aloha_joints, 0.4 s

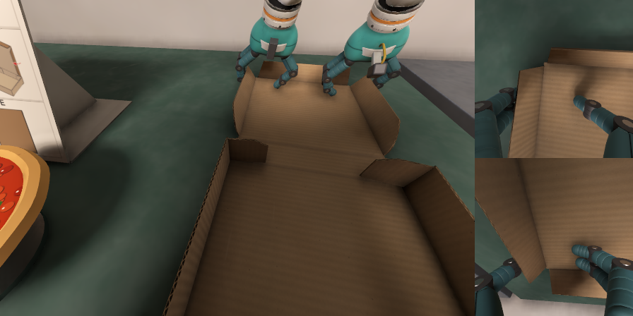R joints 89 57 -96 91 66 -63 -13, 567 -268 21, 32 -20 -93, 25 96 -12, 63, tips 0 -43 141, 12 34 139, -12 40 142. L joints 108 4 -122 47 -75 49 -33, 607 -65 19, 37 4 -93, -15 -98 -10, 64, tips 0 38 139, 12 -45 142, -12 -42 142. Torso joints 470. Base. Head 0 50. Camera 183 1 216, 65 0 -76, 0 -100 0
[1.889, 0.071, -2.122, 0.816, -1.305, 0.855, -0.579, 0.51, 0.000, 0.038, 0.139, 0.012, -0.045, 0.142, -0.012, -0.042, 0.142, 1.549, 0.995, -1.673, 1.593, 1.145, -1.101, -0.220, 0.50, 0.000, -0.043, 0.141, 0.012, 0.034, 0.139, -0.012, 0.040, 0.142, 0.470, 0.000, 0.000, 0.000, 0.000, 0.871]

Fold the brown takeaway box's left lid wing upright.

[1.919, 0.126, -2.092, 0.903, -1.304, 0.801, -0.574, 0.45, 0.000, 0.046, 0.142, 0.012, -0.031, 0.140, -0.012, -0.038, 0.141, 1.542, 0.981, -1.678, 1.584, 1.130, -1.099, -0.205, 0.50, 0.000, -0.035, 0.141, 0.012, 0.051, 0.144, -0.012, 0.040, 0.142, 0.469, 0.000, 0.000, 0.000, 0.000, 0.871]
